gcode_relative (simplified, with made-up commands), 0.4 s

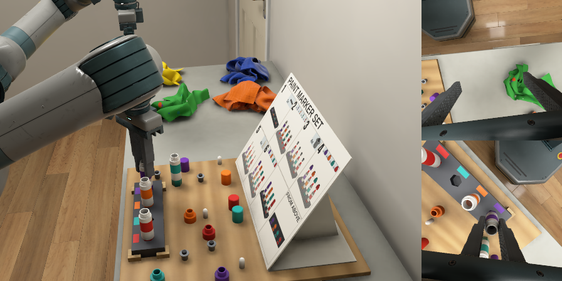R 462 19 101, 0 0 -100, -56 83 0, 27. L 456 396 243, 0 0 -100, 0 100 0, 128. Camera 496 -974 746, 12 86 -50, 99 -16 -4

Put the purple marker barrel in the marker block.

T1 G91 G1 X0.2 Y0.2 Z-8.0 A0.0 B0.0 C0.0 S0.4
